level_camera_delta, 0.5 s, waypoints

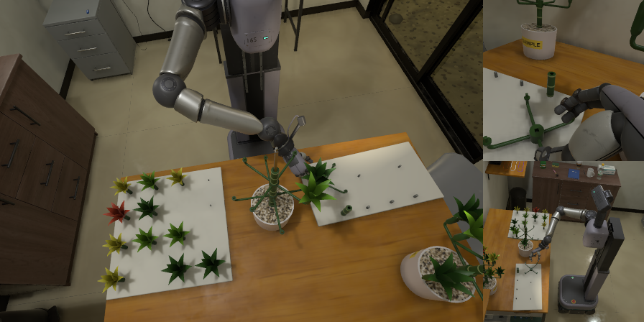R 167 711 341, 65 76 12, 17 1 -99, 42, tips 12 12 105, 20 66 106, 5 66 105, -8 34 55. Base. Camera 807, -8 88 47, 100 9 0

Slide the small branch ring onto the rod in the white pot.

R515532474499499501501t500500500i500500500r500500500 B500500500
